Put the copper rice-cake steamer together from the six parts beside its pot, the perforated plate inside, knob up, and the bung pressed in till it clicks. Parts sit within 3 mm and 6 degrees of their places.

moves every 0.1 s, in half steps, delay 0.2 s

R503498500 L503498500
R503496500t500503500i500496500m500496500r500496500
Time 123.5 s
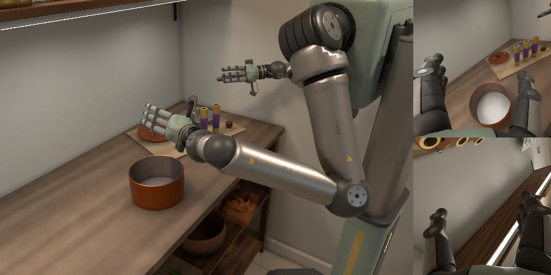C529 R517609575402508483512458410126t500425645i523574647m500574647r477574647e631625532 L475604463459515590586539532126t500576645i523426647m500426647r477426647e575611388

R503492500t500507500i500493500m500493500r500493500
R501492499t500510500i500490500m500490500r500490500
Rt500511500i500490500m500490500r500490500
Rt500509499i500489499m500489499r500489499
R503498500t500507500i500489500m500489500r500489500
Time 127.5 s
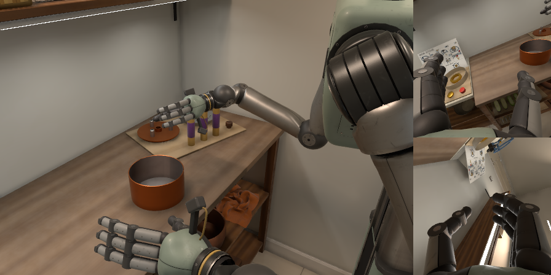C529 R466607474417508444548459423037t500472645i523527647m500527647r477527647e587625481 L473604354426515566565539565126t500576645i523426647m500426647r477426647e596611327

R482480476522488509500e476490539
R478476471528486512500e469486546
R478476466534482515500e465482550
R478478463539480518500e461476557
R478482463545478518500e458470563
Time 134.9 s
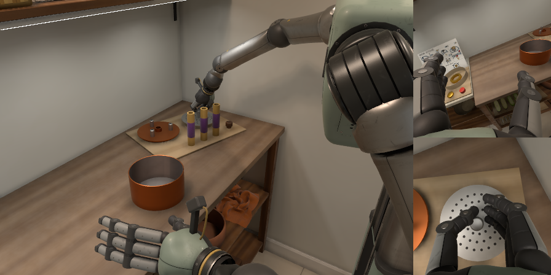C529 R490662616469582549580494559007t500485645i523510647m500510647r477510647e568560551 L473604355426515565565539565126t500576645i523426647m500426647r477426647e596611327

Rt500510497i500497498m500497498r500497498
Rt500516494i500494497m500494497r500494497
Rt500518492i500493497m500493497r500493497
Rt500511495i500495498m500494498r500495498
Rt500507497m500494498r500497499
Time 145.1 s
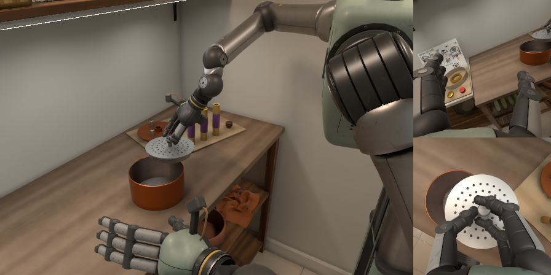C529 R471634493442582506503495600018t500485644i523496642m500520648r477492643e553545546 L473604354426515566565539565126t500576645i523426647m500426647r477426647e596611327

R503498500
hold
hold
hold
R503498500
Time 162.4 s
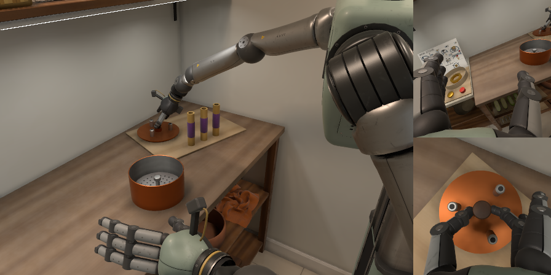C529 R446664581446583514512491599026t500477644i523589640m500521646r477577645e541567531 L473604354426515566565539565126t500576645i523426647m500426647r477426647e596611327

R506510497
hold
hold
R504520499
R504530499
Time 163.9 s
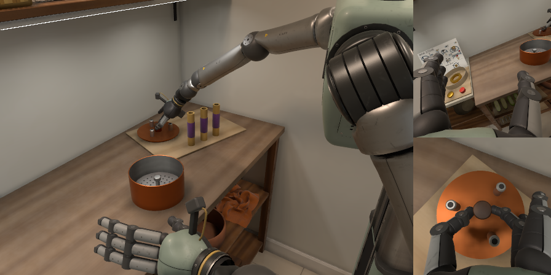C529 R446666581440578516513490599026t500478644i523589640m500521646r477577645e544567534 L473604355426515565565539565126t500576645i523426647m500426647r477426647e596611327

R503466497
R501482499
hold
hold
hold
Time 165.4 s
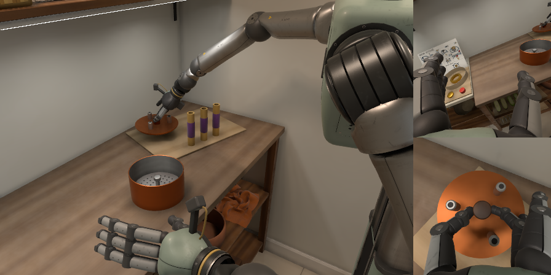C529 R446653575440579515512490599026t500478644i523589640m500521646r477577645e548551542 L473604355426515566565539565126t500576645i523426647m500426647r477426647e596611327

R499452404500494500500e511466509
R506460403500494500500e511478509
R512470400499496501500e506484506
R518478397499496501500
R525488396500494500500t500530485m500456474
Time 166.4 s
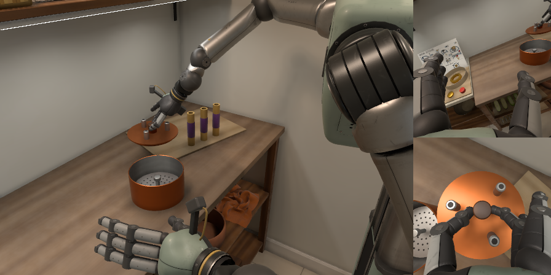C529 R451638522438578509503491600026t500478644i523589640m500521646r477577645e551536545 L473604354426515566565539565126t500576645i523426647m500426647r477426647e596610327

R553498411500494500500
R553498416500494500500e482496487
R543496434
R531496454499498501500
R516496476
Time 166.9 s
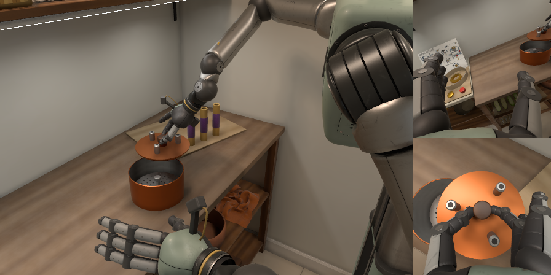C529 R464638498437578506499491600026t500478644i523589640m500521646r477577645e548536543 L473604354426515566565539565126t500576645i523426647m500426647r477426647e596611327

R510498493
hold
hold
hold
hold
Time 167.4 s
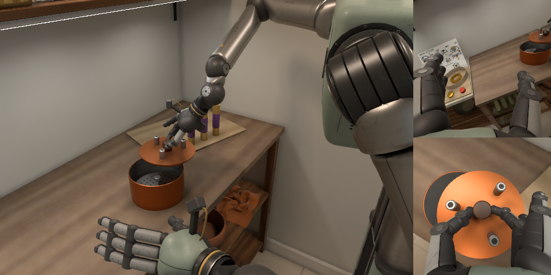C529 R468638492437577505498492600026t500478644i523589640m500521646r477577645e547536542 L473604354426515566565539565126t500576645i523426647m500426647r477426647e596611327

hold
hold
hold
R493498481503500497500
R484500460506500497500
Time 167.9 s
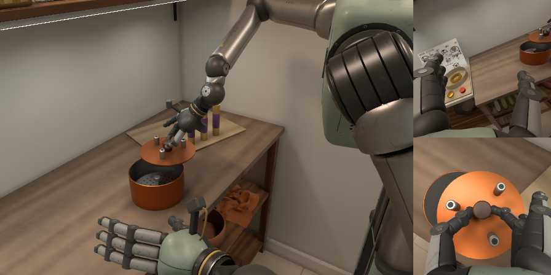C529 R468638492437577505498492600026t500478644i523589640m500521646r477577645e547536542 L473604354426515566565539565126t500576645i523426647m500426647r477426647e596611327

R473502440509500497500
R470504431510500496500
R474504441507500496500
R484510460506500497500
R493516481
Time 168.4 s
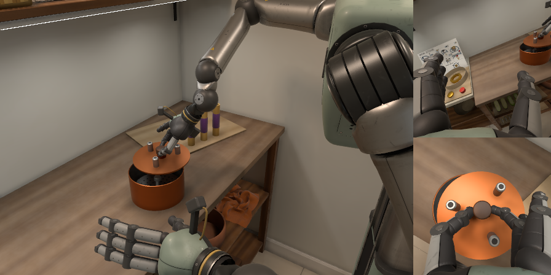C529 R463639481439579509498487599026t500478644i523589640m500521646r477577645e535538531 L473604354426515565565539565126t500576645i523426647m500426647r477426647e596611327

R499518493
R502512496
R500504494
R502502496494500503500
R504506502490500504500
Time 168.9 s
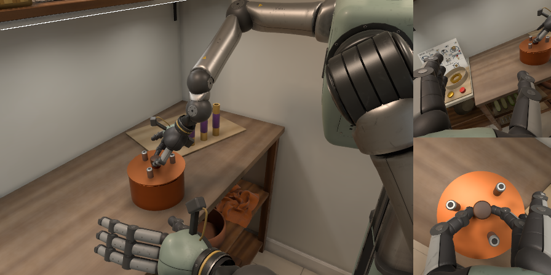C529 R460644475440579511498484599026t500478644i523589640m500521646r477577645e529542523 L473604354426515566565539565126t500576645i523426647m500426647r477426647e596611327

R507510504490500504500
R507510504493500504500
R504504504496500504500
hold
hold
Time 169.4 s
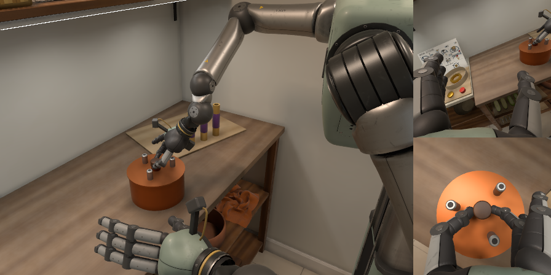C529 R460646475438578507498490600026t500478644i523589640m500521646r477577645e531544527 L473604354426515566565539565126t500576645i523426647m500426647r477426647e596611327

hold
R504502502t500523490m500465483
Rt500508497m500487496
Rt500499500m500500501
hold
Rm500501500
Rt500499500
Rt500497500i500501499m500502499r500502499
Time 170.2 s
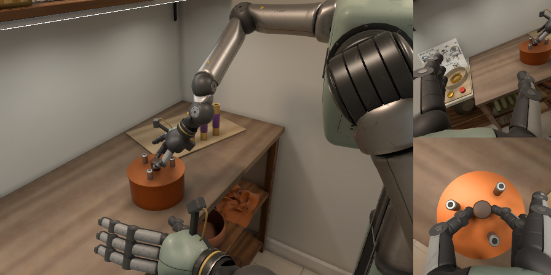C529 R460647475437578506498491600030t500476644i523589640m500523647r477577645e532544527 L473604354426515566565539565126t500576645i523426647m500426647r477426647e596611327

R501500501t500492500i500505496m500507499r500509495
Rt500490501i500508494m500509500r500514493
Rt500493501i500510493m500506501r500518490
Rt500497501i500509493r500513492
Ri500506495r500511492
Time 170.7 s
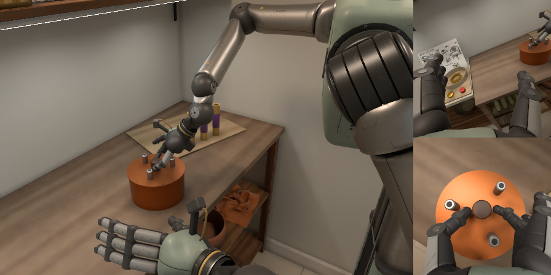C529 R460647475437578506498491600041t500470644i523592637m500529646r477584641e532544527 L473604354426515566565539565126t500576645i523426647m500426647r477426647e596611327

Rr500507494
Ri500502498
Ri500502498
Rr500503497
Ri500503497
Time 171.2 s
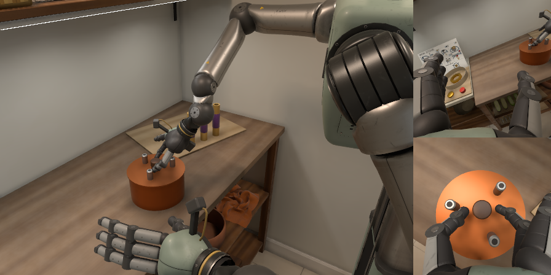C529 R460647475437578506498491600047t500467645i523601631m500532647r477601631e532544527 L473604354426515566565539565126t500576645i523426647m500426647r477426647e596611327

R504494502t500501500i500502498m500498500r500503497
R510472502i500503497m500499500r500504497
R518452510500502500500
R534454539497510500500r500503497
R549468572497518500500r500501499
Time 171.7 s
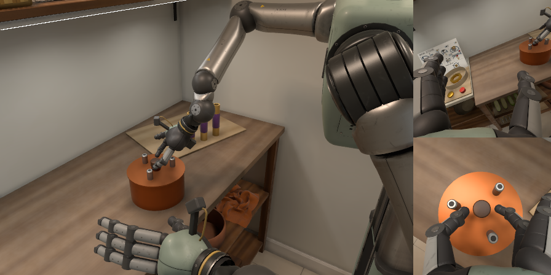C529 R461643475437578506498491600045t500467645i523600631m500531647r477601630e532543528 L473604354426515566565539565126t500576645i523426647m500426647r477426647e596611327

R556482590497524500500
R556490599497526500500e560484551
R556494599497524500500e568490554
R553492596497524500500e585512557
R554494595497524500500e586514553
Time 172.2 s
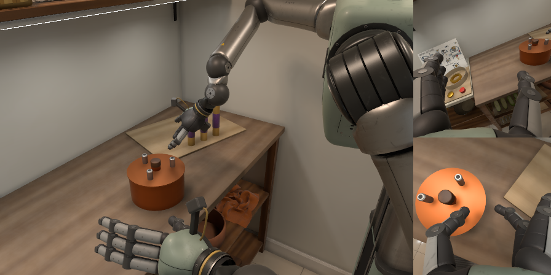C529 R474637497439578515517494598045t500468645i523600631m500531647r477603629e545537541 L473604354426515566565539565126t500576645i523426647m500426647r477426647e596611327

R556494596499524499500e582504543
R554492595499526499500e580500534
R554494595497526500500e588506532
R556496596497526500500e594514529
R554492597497524500500
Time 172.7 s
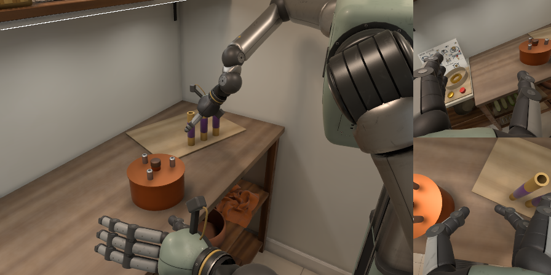C529 R489636523445579527539496592045t500468645i523600631m500531647r477603629e568538554 L473603354426515566565539565126t500576645i523426647m500426647r477426647e596610327

R553490596499524499500
R553492593500526500500
R553492593499526501500
R554494597497524500500
R553492596497524500500
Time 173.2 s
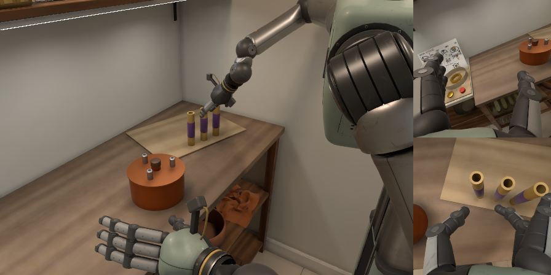C529 R503634549452580537559498580045t500468645i523600631m500531647r477603629e592540560 L473604355426515566565539565126t500576645i523426647m500426647r477426647e596611327

R552494589499524499500
R537504570499518499500
R519512549500512500500
R507508524
R503502506
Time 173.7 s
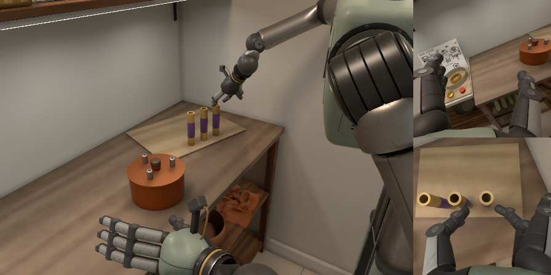C529 R515634573460581543574500567045t500468645i523600631m500531647r477603629e609541560 L474603355426515566565539565126t500576645i523426647m500426647r477426647e596611327

hold
hold
hold
hold
hold
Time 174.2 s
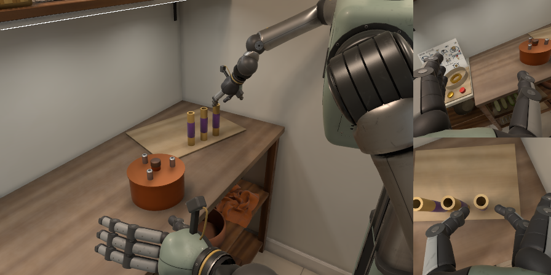C529 R515635575461581544575500566045t500468645i523600631m500531647r477603629e610541560 L473604355426515566565539565126t500576645i523426647m500426647r477426647e596611327

R500498497
hold
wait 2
R497512503
R491526508
R490532510e473500504
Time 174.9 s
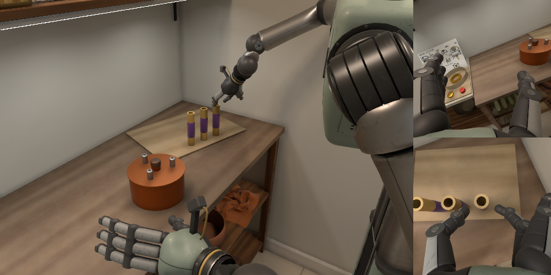C529 R515636575461581544575500566045t500468645i523600631m500531647r477603629e610541560 L473604355426515566565539565126t500576645i523426647m500426647r477426647e596611327

R488530508t500502500i500502498m500497500
R491524508t500505500m500494500
R497520506
R500510503t500505500m500494500
Rt500505500i500503497m500494500
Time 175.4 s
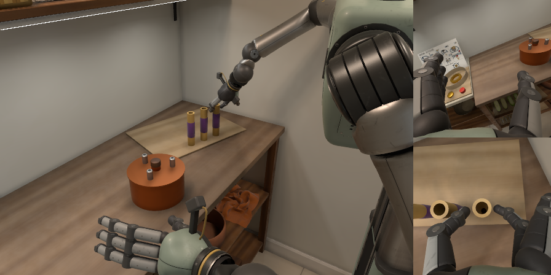C529 R512644578461581544575500566040t500470645i523600632m500527647r477603629e603542560 L473604355426515565565539565126t500576645i523426647m500426647r477426647e596611327

Rt500505500m500494500
R500498497t500505500m500494500
Rt500505500m500497500
Rt500503499i500503497m500495498r500499501
Rt500505498i500501499m500489496r500495504
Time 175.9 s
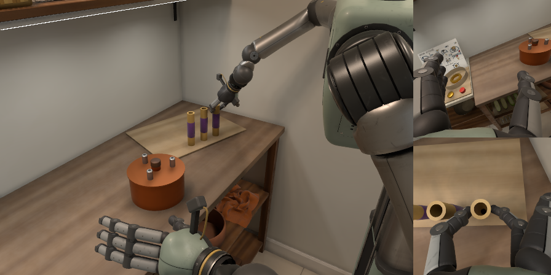C529 R512645578461581544575500566028t500475645i523599632m500521647r477603629e602543560 L473604355426515565565539565126t500576645i523426647m500426647r477426647e596611327

Rt500507498i500497503m500487495r500494505
R501494499t500507498i500495504r500494505
R501472499t500508497i500494505m500488496r500494505
R499446493i500494504r500494505
R489438471500496500500r500493505
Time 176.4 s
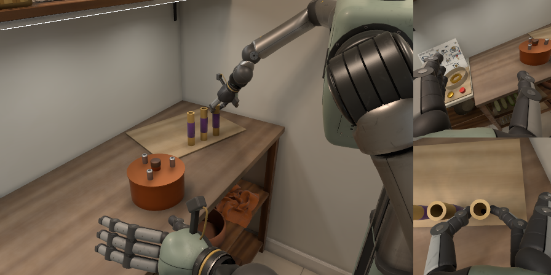C529 R512644578461581544575500566026t500476645i523595636m500519646r477597634e602542560 L473604355426515565565539565126t500576645i523426647m500426647r477426647e596611327

R476438446500490500500t500508498i500497502r500493505
R466454421500484500500
R460468409500480500500r500494504
R456472401500478500500
R456474401499480499500
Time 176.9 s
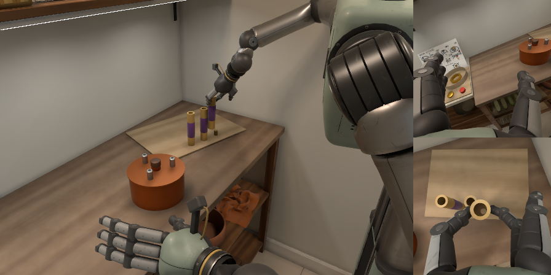C529 R506630565457581540569500573026t500476645i523586642m500519646r477589640e603540560 L473604355426515565565539565126t500576645i523426647m500426647r477426647e596611327

R457474403500480500500r500499500
R457472403500480500500e428482491
R457472403500480500500e424480487
R457472400500478500500r500497501e423480483
R457474403500478500500e424482478
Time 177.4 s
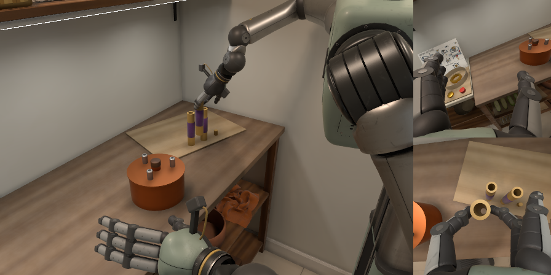C529 R493623539450581531553500585026t500476645i523587642m500519646r477585642e587537559 L473603355426515565565539565126t500576645i523426647m500426647r477426647e596611327

R455472404500478500500r500495502e423482474
R457472403499480499500r500495502e420480468
R458474404500480500500e422482464
R457474403499480501500e427484462
R458474404499478501500e430486459
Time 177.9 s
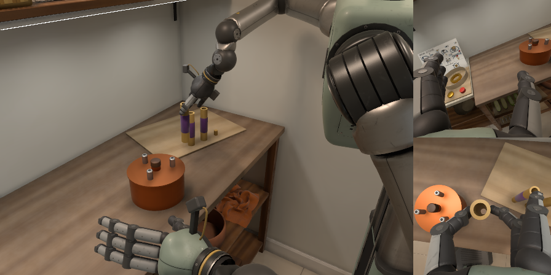C529 R481616512445581521536500593026t500476645i523587642m500519646r477579644e565531553 L473603354426515565565539565126t500576645i523426647m500426647r477426647e596611327

R457472406500478500500e430484453
R457474406500480500500e433488450
R457478403499480501500e436490448
R456482401499478501500e438492443
R457488406500478500500e445498445
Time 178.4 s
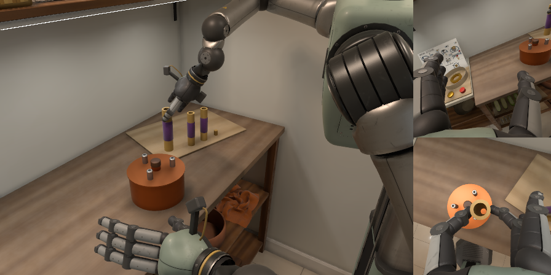C529 R469610486442581510517500599026t500476645i523587642m500519646r477578645e546527541 L473604354426515565565539565126t500576645i523426647m500426647r477426647e596611327

R461494410500480500500e450500445
R470506431499486501500
R483516459499492501500
R493514481499494501500
hold
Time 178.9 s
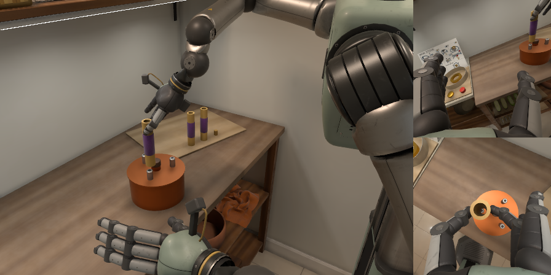C529 R458609463441581500500500600026t500476645i523587642m500519646r477578645e532526526 L473604354426515565565539565126t500576645i523426647m500426647r477426647e596611327

hold
hold
hold
R503498500
hold
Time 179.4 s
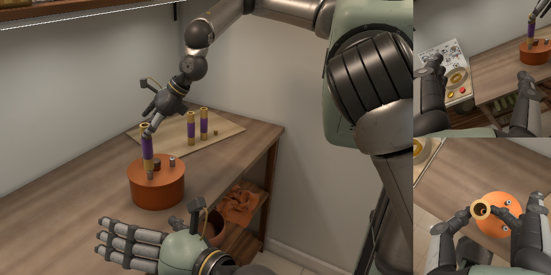C529 R457611461441581499498500600026t500476645i523587641m500519646r477578645e531528525 L473604354426515566565539565126t500576645i523426647m500426647r477426647e596611327

hold
R504498504
R506498506
hold
hold
hold
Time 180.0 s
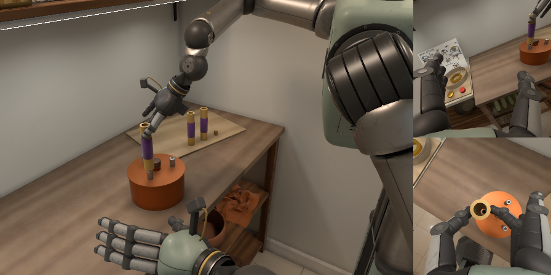C529 R457611461441581499498500600026t500476645i523587641m500519646r477578645e531528525 L473604354426515566565539565126t500576645i523426647m500426647r477426647e596611327

R501504501
R501510504
R503516503
R503518503
R503524500
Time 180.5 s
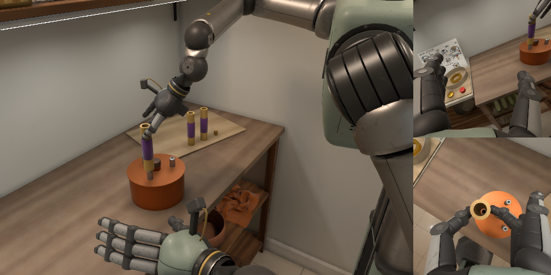C529 R457612462441581499498500600026t500476645i523587641m500519646r477578645e531529526 L473604354426515566565539565126t500576645i523426647m500426647r477426647e596611327

R503528500500502500500
R504532502
R504530502
R504518502
hold
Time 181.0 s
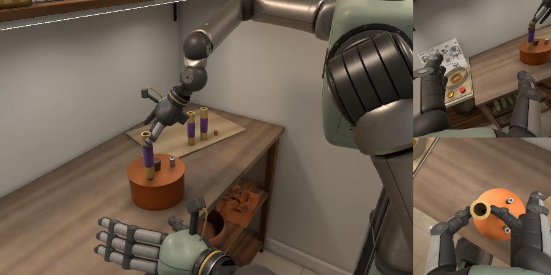C529 R457619462441581499499500600026t500476645i523587641m500519646r477578645e530533525 L473604354426515566565539565126t500576645i523426647m500426647r477426647e596611327

R501502501m500489497
R501502501
Rt500506498i500501499m500492498
R503500503t500502499i500501500m500497499
R503498503t500499500m500501500
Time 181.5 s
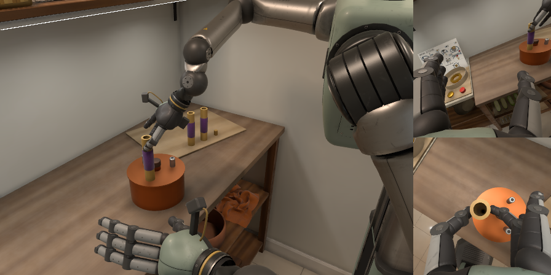C529 R457622462441581499499500600026t500476645i523587642m500519646r477578645e530535525 L473604354426515566565539565126t500576645i523426647m500426647r477426647e596611327

Ri500501499
R503498500t500499500m500501500
Rt500499500
Rt500497500m500503500
Rt500493500i500506497m500508500r500508496
Rt500493500i500511493m500509500r500514493
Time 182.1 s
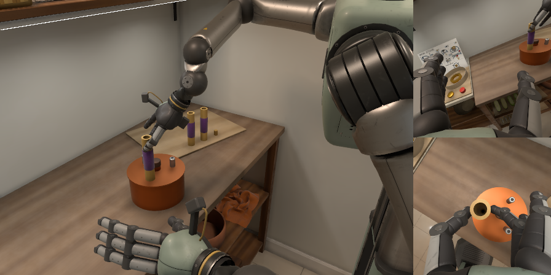C529 R457622462441581499499500600029t500474645i523586641m500521647r477578645e530535525 L473604354426515566565539565126t500576645i523426647m500426647r477426647e596611327

Rt500495500i500512491r500514492
R516482502t500498500i500511492r500513491
R531462506i500507494r500512491
R550462532500508500500i500505496
R564482561501516501500
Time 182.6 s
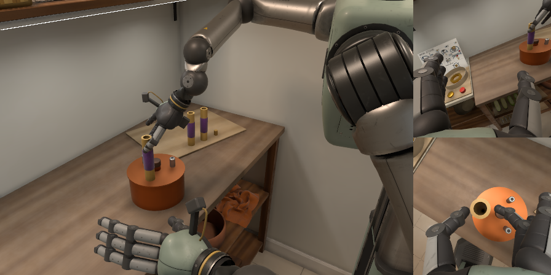C529 R458621462441581499499500600045t500468645i523598633m500530647r477592637e530534525 L473604354426515566565539565126t500576645i523426647m500426647r477426647e596611327

R567500582501522501500r500503497
R564512591501524501500r500502498e550502549
R560518592501524501500e550502546
R557518592500524500500
R554518592500524500500
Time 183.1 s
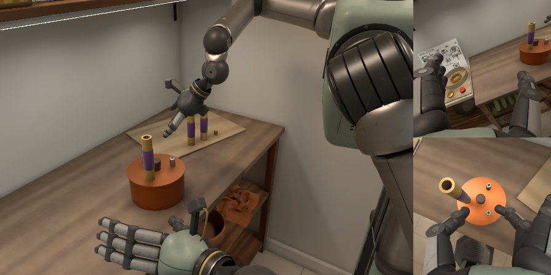C529 R473617478441580509514500599045t500468645i523603629m500531647r477601630e541531537 L473604354426515566565539565126t500576645i523426647m500426647r477426647e596611327

R554520595501526501500
R550518596501526501500
R546518597501524501500e570510541
R540518600501524501500e574508537
R536518601501526501500
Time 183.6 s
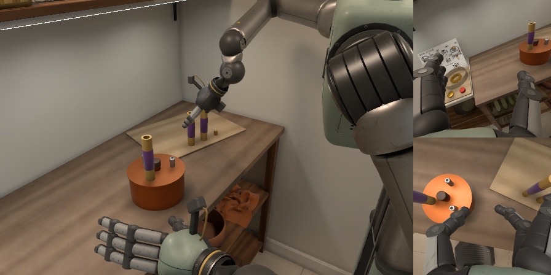C529 R488622504444580522536500593045t500468645i523603629m500531647r477602629e558534550 L473604354426515566565539565126t500576645i523426647m500426647r477426647e596611327

R532518603501526501500
R529518603501524501500
R526518605501524501500
R523518605501524501500
R520518602501524501500e544504511
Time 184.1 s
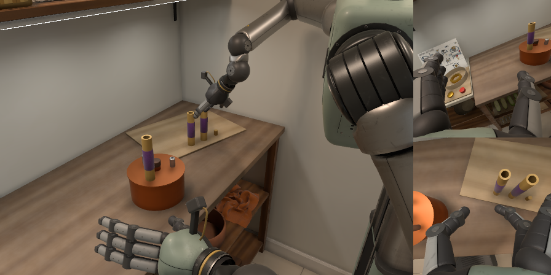C529 R497628532449579535557500582045t500468645i523603629m500531647r477602629e579537558 L473604354426515566565539565126t500576645i523426647m500426647r477426647e596611327

R520518599501524501500
R514518578501518501500
R507522554501512501500
R502516528
hold
